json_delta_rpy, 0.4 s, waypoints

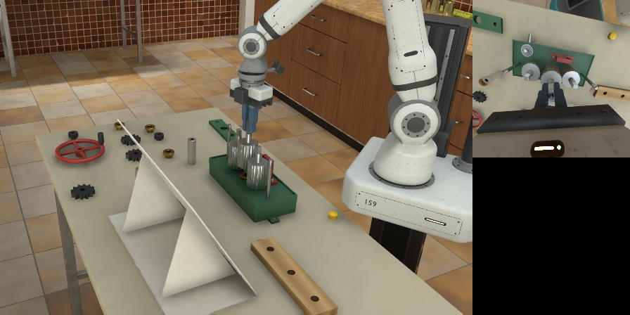R 183 -382 202, 0 0 -100, 34 94 0, 11. Base. Camera 1325 170 776, -79 -40 -47, -47 88 4

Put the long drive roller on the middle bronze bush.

{"arm": {"position": {"x": -0.9, "y": 1.1, "z": -10.5}, "rotation": {"roll": 0.1, "pitch": 0.0, "yaw": 0.0}, "grip": 0.00}, "base": {"forward": 0.1, "left": 0.0, "turn_left": 0.0}}
